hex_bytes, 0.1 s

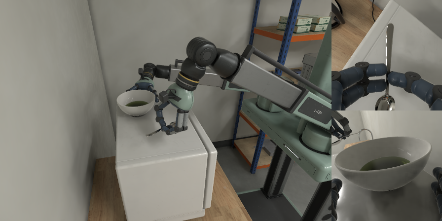R -122 389 756, -12 19 -97, -99 8 13, 126, tips 0 -75 146, 12 74 147, -12 74 147. L -16 354 494, -41 91 -6, -63 -23 74, 0, tips 0 10 129, 12 -8 130, -12 -7 130. Camera 420, -2 51 86, 100 3 0

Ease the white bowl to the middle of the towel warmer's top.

80C7FC8398008008000AA80084C8008007B48008007B48008188207C77F4835809FFF800800800800800800800800800
